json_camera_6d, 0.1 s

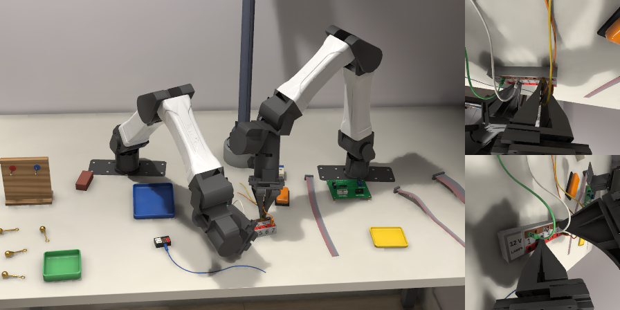R 21 165 1792, 57 33 76, 58 -81 -8, 0. L 71 138 1822, -4 100 6, 100 3 8, 5. Camera 1160, 5 -83 -55
{"right": {"position": [0.021, 0.165, 1.792], "rotation": [-0.589, -0.481, 0.650, 0.577, -0.813, -0.079], "gripper": 0.000}, "left": {"position": [0.071, 0.138, 1.822], "rotation": [-0.073, -0.061, 0.995, 0.997, 0.033, 0.075], "gripper": 0.005}}

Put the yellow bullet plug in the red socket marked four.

{"right": {"position": [0.021, 0.165, 1.791], "rotation": [-0.588, -0.479, 0.652, 0.574, -0.815, -0.081], "gripper": 0.000}, "left": {"position": [0.072, 0.138, 1.821], "rotation": [0.170, -0.037, 0.985, 0.970, 0.183, -0.160], "gripper": 0.000}}
